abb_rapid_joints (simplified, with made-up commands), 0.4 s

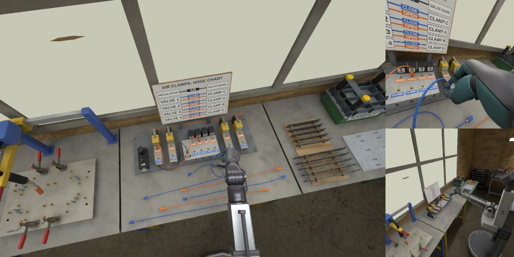R joints 9 97 136 -6 -49 39, 813 -103 193, 32 23 -92, 77 -62 12, 0, tips 13 39 122, 16 62 122, 7 33 70, -8 29 64, -17 31 56. Torso joints 633. Base. Camera 493 103 1165, 47 -7 -88, -19 -98 -2
MoveAbsJ [8.6,97.0,136.1,-6.0,-48.8,38.6], v10, fine, tool0;
g_MoveTo 0.0;
Set_thumb [12.5,39.5,122.2];
Set_index [15.7,62.2,122.2];
Set_middle [7.4,32.9,70.2];
Set_ring [-8.0,29.0,63.9];
Set_little [-17.1,31.2,56.0];
Set_torso [632.8];
Set_base [0.0,0.0,0.0];

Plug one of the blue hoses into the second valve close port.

MoveAbsJ [3.9,94.7,173.0,-4.8,-43.2,54.9], v400, fine, tool0;
Set_thumb [17.7,61.6,112.1];
Set_index [19.1,42.4,116.4];
Set_middle [7.5,32.8,69.6];
Set_ring [-8.2,29.3,62.7];
Set_little [-16.6,31.2,56.7];
Set_base [-0.3,0.2,0.0];
